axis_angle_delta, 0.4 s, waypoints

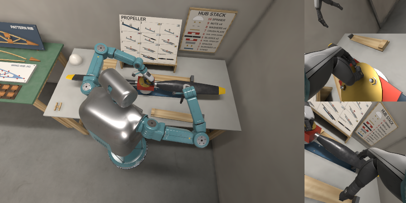R 451 -289 293, 0 0 -100, 97 26 0, 96, tips 15 -22 118, 21 115 118, 4 117 120. L 458 15 170, 0 -1 -100, -15 99 -1, 1, tips 24 -35 107, 18 -58 109, 7 -45 63. Base. Camera -155 -367 1199, 42 23 -88, 55 -84 4

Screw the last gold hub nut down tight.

right position: 0.0 0.0 0.0; rotation: 0.05 -1.00 -0.01 0.4; thumb: 0.0 0.0 0.0; middle: 0.0 0.0 -0.1
left position: -0.3 -0.2 -0.2; rotation: 0.02 -0.03 1.00 0.9; gripper: 1.1; thumb: -0.2 0.7 0.0; index: -0.1 -0.9 0.0; middle: 0.0 0.0 0.2
base: 0.0 0.0 0.0
